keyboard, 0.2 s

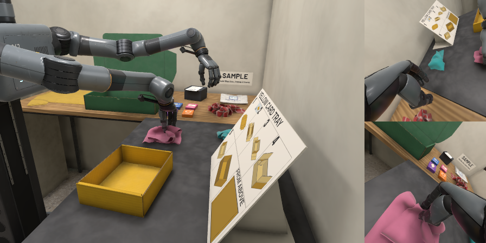R -68 411 1001, -1 100 -4, 20 4 98, 1, tips 17 32 124, 24 49 124, 6 50 125, -13 48 121. L 121 248 1173, 0 100 -1, -63 1 78, 31, tips 16 -23 123, 26 -71 124, 6 -71 125, -15 -71 121. Base. Camera 444, 0 35 93, 100 -1 0

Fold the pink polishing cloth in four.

R> a1 r14 s5 i1 x1
